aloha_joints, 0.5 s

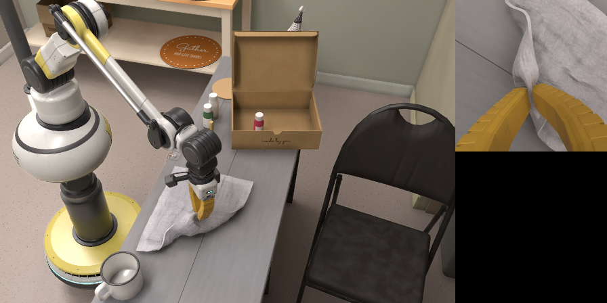R joints 69 47 122 -1 93 111, 258 -612 80, -4 4 -100, 1 100 4, 2. Torso joints 101. Camera -33 -1304 1054, 34 63 -70, 88 -48 0
[1.205, 0.822, 2.134, -0.020, 1.622, 1.941, 0.01, 0.101]

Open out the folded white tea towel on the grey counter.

[1.248, 1.023, 2.036, -0.009, 1.589, 2.404, 0.02, 0.101]
